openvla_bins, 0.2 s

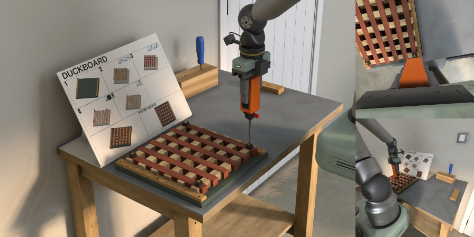R 204 -63 1605, 3 89 46, 71 -34 61, 42. Base. Camera 897, -4 -89 -46

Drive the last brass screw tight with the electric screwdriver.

128 122 126 128 118 123 74 128 128 128
